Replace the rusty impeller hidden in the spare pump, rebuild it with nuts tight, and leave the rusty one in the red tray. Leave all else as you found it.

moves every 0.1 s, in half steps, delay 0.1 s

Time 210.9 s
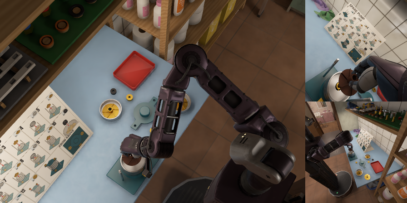C566 R482783324500600500409500541014t512525604i518552606m504550605r490544603l477546592e526706369

R499454547501502499500t502517494e548470529
R499474576500506500500e560488546
R498492599500506500500e566504556
R500508608500506500500e565518557
R500516608500506500500e560524551
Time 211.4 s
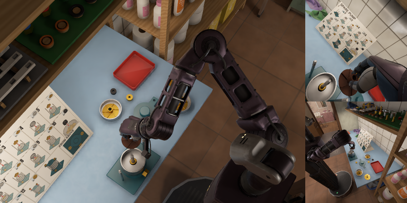C566 R481774339500600500410500543014t512525604i518552606m504550605r490544603l477546592e540700378

R499528603503506500500e551532545
R497536602503506500500e545536538
R498542599501506501500
R498542599500506500500e543554536
R499542598500506500500
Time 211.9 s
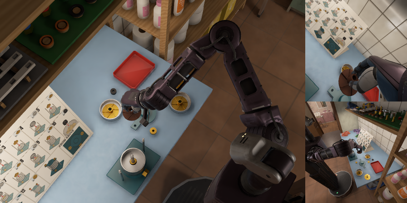C566 R481782366500600500412500548014t512525604i518552606m504550605r490544603l477546592e553709389

R499542600501506501500e534554526
R499542598501506501500e530552521
R499542598500508500500
R499544600
R498542599501506501500
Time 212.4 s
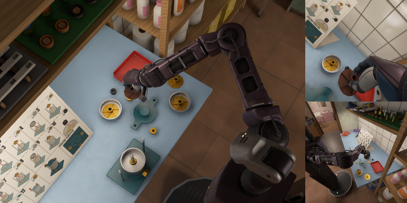C566 R481793392501600499415501553014t512525604i518552606m504550605r490544603l477546592e561722396

R498542596501506501500e503548506
R499540595501506501500e494542503
R499540595501506501500e483540499
R497538586501506501500e473536494
R498538564
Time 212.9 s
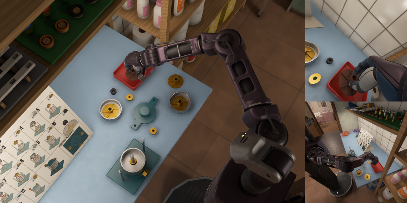C566 R481805418500600499418501557014t512525604i518552606m504550605r490544603l477546592e561732396

R497532538
R496518514501502501500
hold
hold
hold
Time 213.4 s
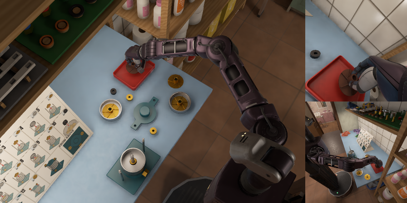C566 R481812428500600500419500559014t512525604i518552606m504550605r490544603l477546592e557738395

R500498497
Rt503516495i499486494
R502498493
R502502487
R502524490
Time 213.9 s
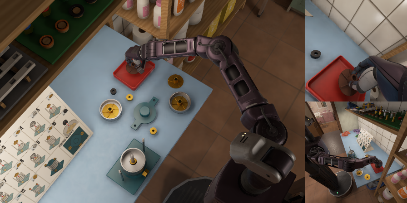C566 R481812428500600500419500559014t513525604i518551606m504550605r490544603l477546592e557738395

R502544493
R500544497
R500530497
R500512497
hold
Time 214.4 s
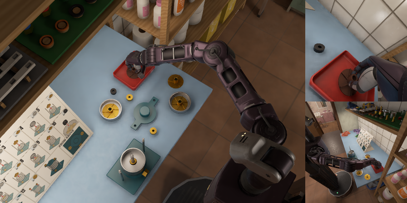C566 R481821427500600500419500559014t513524604i518551605m504550605r490544603l477546592e555743394

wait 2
R500500497t501509498i499493498m500498499
Rt500501500i500500501m500500501
R502498496t500498500i500502500m500502500r500502500l500502500
R503494497t500496500i500504500m500504500r500505500l500505500
R503478497t500491499i500511499m500512499r500517500l499514500
R507458496t500491500i500512499m500513500r500514500l500516500
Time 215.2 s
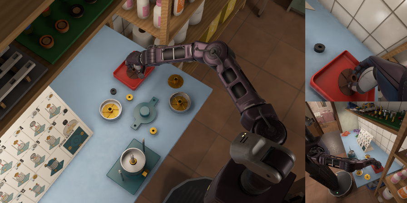C566 R481820427500600500419500559020t513521605i518554606m504553605r490548602l477550592e555743394

R534452490t500495500i499508500m500509500e544456517
R565460482501498499500t500499500i499502500r500507500l501507499
R589476479
R599492475499498499500t500501500
R605502473497496500500e614508507
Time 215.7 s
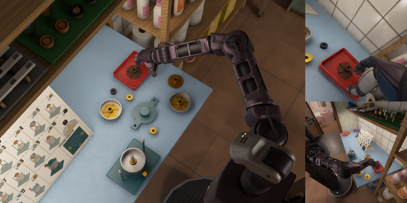C566 R495812424500600501419500558036t513515604i517564605m504564605r490564603l477565591e569735398

R606504472
R603506474500498500500
R595506477500498500500
R575512481
R552514486499498499500
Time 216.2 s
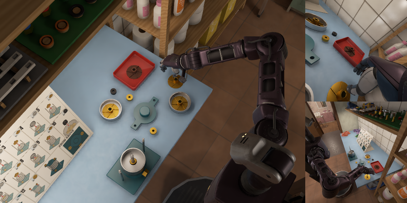C566 R520813418499600500417499556036t513515604i517563605m504564605r490564603l477565591e597737397

R526510490
hold
hold
R499500499
hold
R499504496
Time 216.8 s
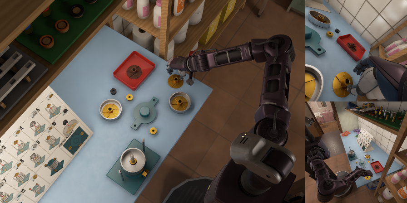C566 R525815417500600500417500556036t513515604i517563605m504564605r490564603l477565591e603738396

R500514492
R501522489
R500522492
R500520494
R500520497
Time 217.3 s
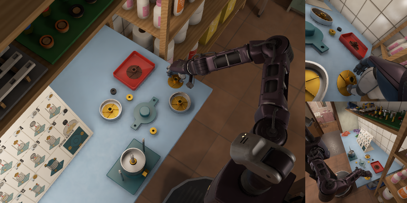C566 R525819416500600500417500556036t513515604i517563605m504564605r490564603l477565591e602739396

R499518499
R499508499
hold
hold
hold
hold
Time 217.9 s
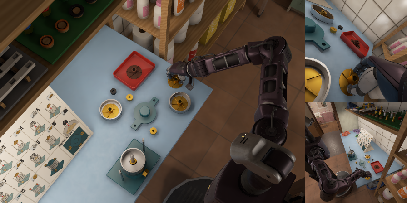C566 R525822415500600500417500556036t513515604i517563605m504564605r490564603l477565591e601741396

Rt500505500i500495500m500495500r500494500l500494500
hold
Rt500505500i500495500m500495500r500494500l500494500
Rt500504500i500494500m500495500r500494499l500495500
Rt500504500i500494500m500495500r500494500l500495500
Rt500504500i500494500m500495500r500494500l500495500
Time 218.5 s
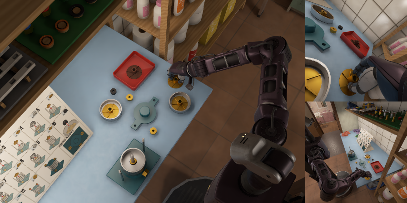C566 R525822415500600500417500556023t513521604i517556606m504557605r490556602l477557591e601741396

Rt500504500i500494500m500495500r500495500l500495500
Rt500499500i500499500m500495500r500494500l500495500
Rt500499500m500495500r500494500l500495500
Rt500506498i500495498m500499499l500495500
Rt501514497i500492498m500499499
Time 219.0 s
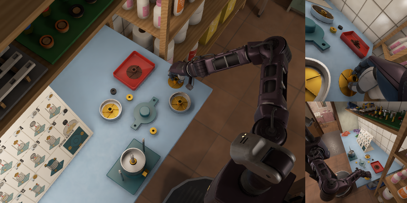C566 R525822415500600500417500556018t513521605i518553606m504551606r490547603l476550591e601741396

Rt501516496i500492498
Rm500498499
Ri499491497m500496498
Ri499490497
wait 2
R499476496
R495452488e511478498
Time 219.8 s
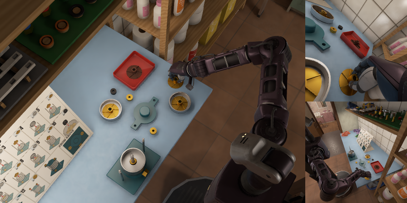C566 R525822415500600500417500556015t512524604i518552606m504551605r490546602l476547591e601741396

R484432464500498500500
R471426438500496500500t502514496m500497499
R463432420500496500500t502516495i499489496m500496499
R458436411500496500500t503517495i499488496
R455442406500494500500t503518494m500495498
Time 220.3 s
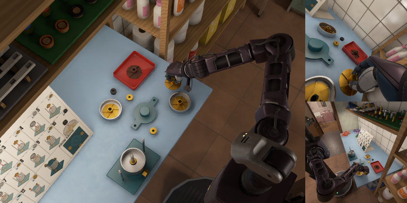C566 R520807405500600500416500554015t512525604i518552606m503552605r490546602l476547591e602736396

R454444404500494500500
R456444403499494499500i500487495
R456444403499494499500e423468507
R454444401500494500500e412462504
R456444403500496500500e407462498
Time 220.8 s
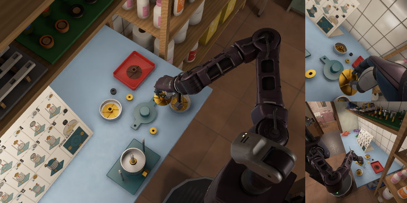C566 R509792381500600500413500550014t513525604i518552606m503551605r490546602l476547591e588731399

R456444403500496500500e404452492
R456444403500494500500e395426476
R456450403500494500500e393406459
R456456400500494500500e393398441
R453468397499494499500e395412428
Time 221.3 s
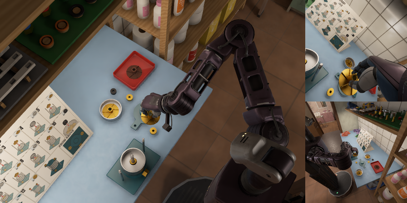C566 R497778356500600500411500546014t513525604i519552606m503551605r490546602l476547591e562715394

R452480393499494499500e395428417
R452492395500494500500e401456417
R454498401e412470417
R466510423500496500500e434480430
R479516446e455492449
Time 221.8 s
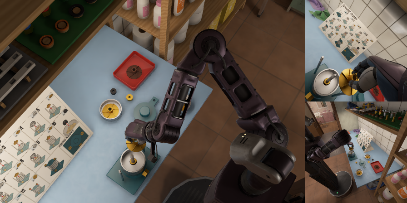C566 R485774331500600500409500542014t513525604i519552606m503551605r490546602l476547591e535699374

R490512474499498501500e479500476
hold
hold
hold
hold
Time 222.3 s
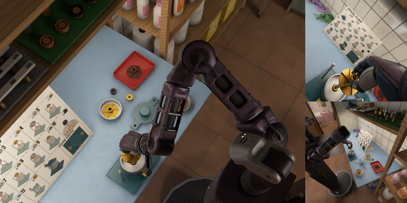C566 R482777324500600500409500541014t513525604i519552606m503551605r490546602l476547591e529698367

R501502499t502517494i498486495m501496498
R501506499499500501500
R501508499
R501510499
R501512499
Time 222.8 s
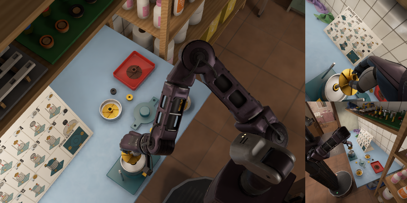C566 R482778324500600499409500541014t513525604i518552606m504551605r490546602l476547591e529699368

R500512497
R500510497
R501510499
R501510499
R500512497
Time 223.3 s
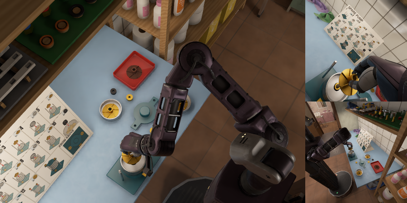C566 R482781324500600499409500541014t513525604i518552606m504551605r490546602l476547591e528702368

R499510499
R499510499
R501510499
R501512499
R500512497
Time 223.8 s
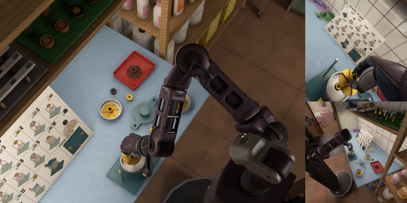C566 R482784324500600499409500541014t513525604i518552606m504551605r490546602l476547591e527704368

R500510497
R500508497
R501504499
hold
hold
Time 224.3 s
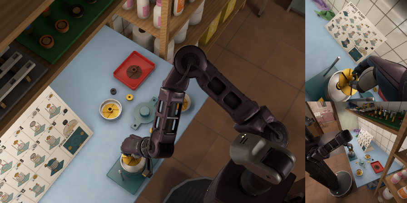C566 R482786324500600499409500541014t513525604i518552606m504551605r490546602l476547591e525706368

R501512499
R501526499
R500536497e486524496
R500536500e486522494
R500536500t501517494m500497499
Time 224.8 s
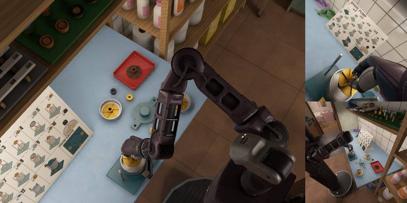C566 R482791324500600499409500541014t514525604i518552606m504551605r490546602l476547591e524710368

R500536500
R500534500
R500530500
R500524500
R501518499
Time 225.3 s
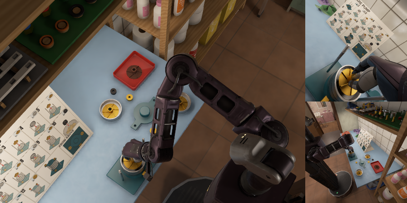C566 R482800324500600499409500541014t514525604i518552606m504551605r490546602l476547591e521717368

hold
hold
R500500500t500517494
hold
hold
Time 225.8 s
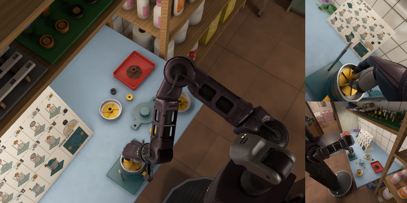C566 R482802324499600499409500541014t513525604i518552606m504551605r490546602l476547591e520719368

Rt500509498i499492498m500499500
Rt501500500i500499500m500499500
Rt500498500i500502500m500502500r500502500l500502500
R501496499t500496500i500504500m500504500r500505500l500505500
R501476499t499491500i500512499m500512500r500516500l500516500
R500450497t499479500i500522499m500519501r500528500l500523501e513456499
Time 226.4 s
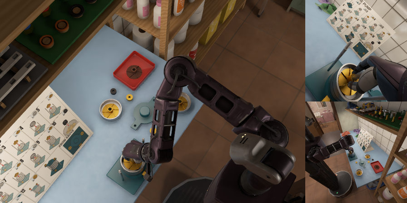C566 R482802324500600499409500541019t514522604i518554606m504553605r490547602l476549591e520719368

R500422497t499471499i500529499m500526501r500535500l500532496e523432498
R501404501t500468495i500534493m500536495r500533496l500529491e537420505
R505400517t499473491i500527490m500531492r500527493l500526485e553422517
R512416540t498483492m500520492e566438529
R519460569501500501500m500509495r500511494e572472551
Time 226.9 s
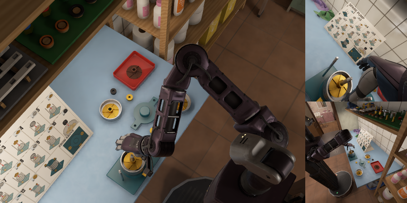C566 R482783326499600499409500541081t513485601i518595601m503594602r490592600l476590584e528703369

R526506592t501497497l500504497e573510566
R532538601501500501500e571534573
R534548598503500503500e575556575
R539552591e587580578
R548552589503500503500e605598575
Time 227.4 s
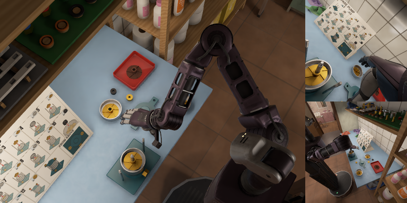C566 R489784348497600500409498541081t512477596i518602596m503603597r489603594l476599577e547706385

R556552584t501499500e614592558
R564552580e624584542
R567550572503500503500e625574525
R573550566e628564511
R579550561
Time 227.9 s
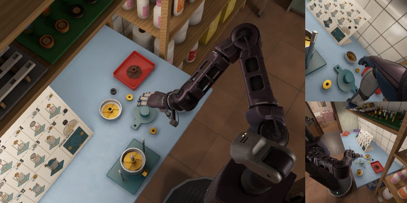C566 R504797370495600501409495540081t513476596i518602596m503603597r489603594l476599577e577728399

R585550558501500501500e624542482
R585550553503500503500e622538474
R580546547e602526470
R560542534e568512477
R537538520e535512485
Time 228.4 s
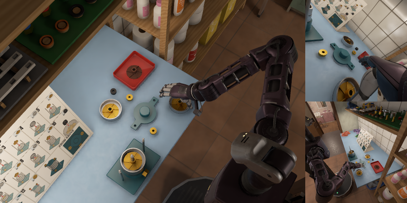C566 R525810385493600503409493540081t513476596i518602596m503603597r489603594l476599577e607738394

R515524508e512506495
hold
hold
hold
hold
hold
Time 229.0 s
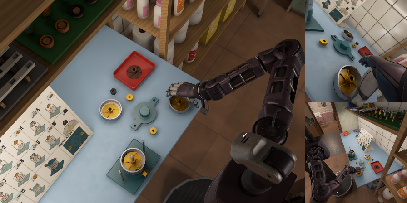C566 R530815388493600503409493540081t513476596i518602596m503603597r489603594l476599577e611740393

R497498500
hold
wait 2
R499512499
R499526499
R499532499
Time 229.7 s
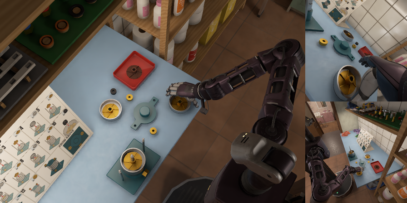C566 R530816388493600503409493540081t513476596i518602596m503603597r489603594l476599577e610740393

R499528499
R499524499
R500520497
R500512497
hold
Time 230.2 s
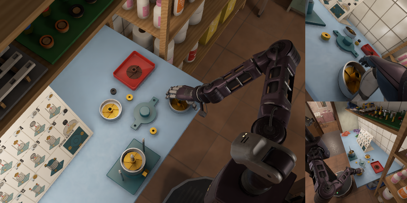C566 R530823388494600503409493540081t513476596i518602596m503603597r489603594l476599577e607742394

hold
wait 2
Rt500503502i500496503m500495503r500495503l500495504
Rt500505503
Ri500495503m500495503r500495503l500495504
Rt500503502i500495503m500495503r500496503l500491506
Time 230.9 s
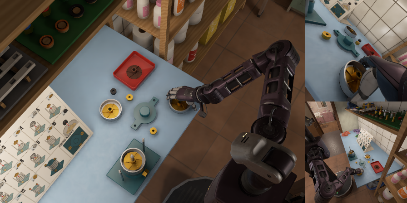C566 R530824388493600503409493540081t513479598i518599598m503598600r490599596l477592583e607743394

Rt500502501i500495503m500496503r500496503
Rt500502501i500501500m500496503r500496503
Rt500503502m500495503r500495503l500496502
Rt500504502m500494502r500495503l500496502
Rt500505502m500499500r500494502
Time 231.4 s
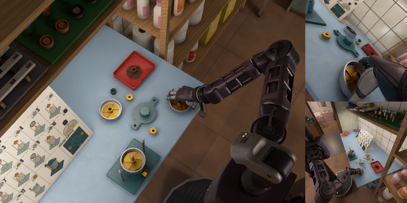C566 R530824388493600503409493540081t512483600i518598599m503593604r490593601l477583588e607743394

Rt500506503r500494501l500498501
Rr500495500l500497501
Rt500504502r500501500l500496501
Rt500501500i500497501m500499500r500501500l500502499
Rt500515504i499491504m500495501l500508496
Rt501530503i499484505m500491501r500496501
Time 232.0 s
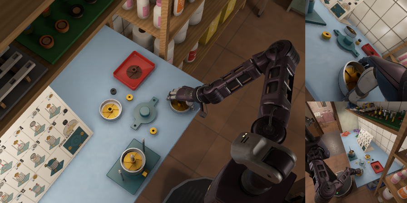C566 R530824388494600503409493540081t512488603i518598600m503593604r489589602l476579590e607743394

Rt501540501i499480505m500488502r500495501l500504498
Rt501537501m500487502r501494501l500503499
Rt500537500i499477506m501482502r501492502
Rt500536500l501500500
Rl500498501
hold
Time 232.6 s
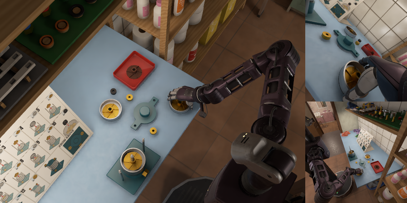C566 R530823388493600503409493540081t513495605i518594601m503592604r489588602l477587587e607743394

hold
R494478497t499537500r501494501l500502499
R486454494
R463432482
R441424470
R423424459t498537500r502493501l500498501
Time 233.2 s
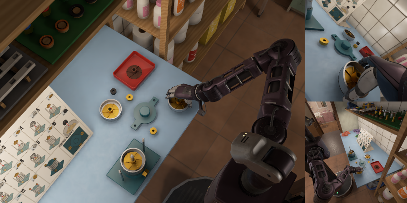C566 R527816386493600503409493540081t513495605i518594602m503592604r489588602l476588586e607741394

R417428456e417476521
R415430450e404470519
R419430446501500501500r502492502l500502499e404470513
R424428439e405466505
R431428435e402458496
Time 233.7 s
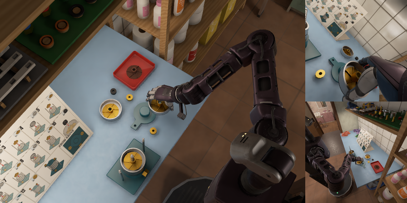C566 R506798375493600503409493540081t512495605i518594602m503592604r489588602l476586587e586735399

R439426429r502493502l500499500
R446426422
R452434411e402432469
R458444403i498478505l500503498e396408451
R464460395e393402432
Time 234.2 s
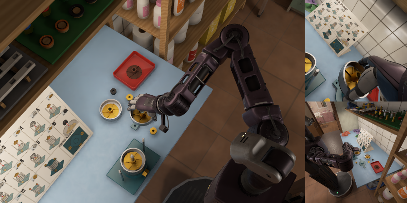C566 R491780357493600503409492540081t512495605i519594602m503592604r489589603l476586586e560722395

R473476390e395408414
R480490389e403418401
R487496393e415430394
R492508416e435462416
R496516445e455494449
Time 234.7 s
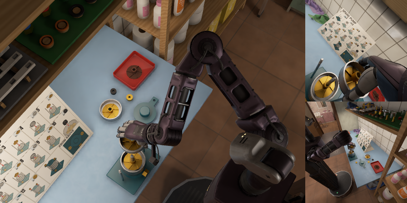C566 R484775330493600503409492541081t512495605i518594602m503592604r489589603l476589584e534700373

R500514473
R500504492
hold
hold
hold
